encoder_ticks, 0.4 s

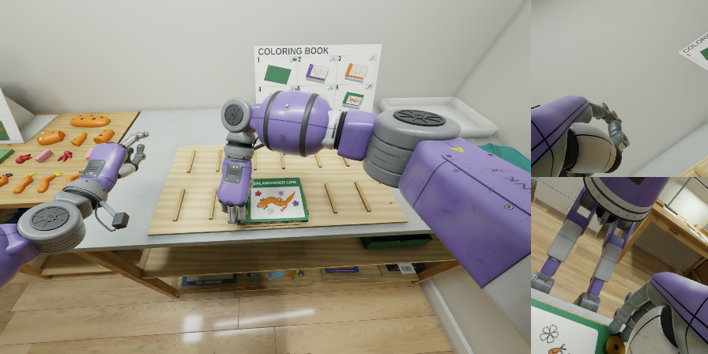R joints 107 10 -91 72 116 -92 -104, 429 37 42, -1 1 -100, -96 27 1, 25, tips 15 26 124, 24 67 125, 6 67 125, -10 40 66. L joints 59 79 -60 120 -44 -40 117, 553 294 114, 75 -8 -66, -66 7 -75, 0, tips 33 -78 95, 29 -110 121, 5 -40 64, -10 -38 59. Torso joints 383. Base. Head -3 49. Camera 179 -4 459, 65 -4 -76, -6 -100 0
3265,2163,1017,2866,3365,1005,865,25,15,26,124,24,67,125,6,67,125,-10,40,66,2717,2943,1363,3418,1549,1597,3375,0,33,-78,95,29,-110,121,5,-40,64,-10,-38,59,383,0,0,2048,2009,2610

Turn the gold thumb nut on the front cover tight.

3268,2157,1014,2862,3359,996,858,20,15,31,124,24,62,125,6,63,125,-10,40,66,2717,2944,1364,3418,1548,1597,3376,0,32,-78,95,29,-110,121,5,-40,64,-10,-38,59,383,0,0,2048,2008,2610
